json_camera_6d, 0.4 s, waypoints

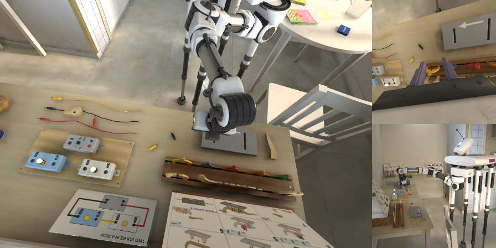R 59 18 556, -18 20 96, 98 15 15, 40. Base. Camera 1432, 8 -47 -88
{"arm": {"position": [0.059, 0.018, 0.556], "rotation": [0.119, -0.967, 0.226, 0.977, 0.154, 0.147], "gripper": 0.040}, "base": [0.000, 0.000, 0.000]}

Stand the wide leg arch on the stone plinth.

{"arm": {"position": [0.032, 0.054, 0.545], "rotation": [-0.288, -0.954, 0.079, 0.897, -0.240, 0.371], "gripper": 0.040}, "base": [0.000, 0.000, 0.000]}
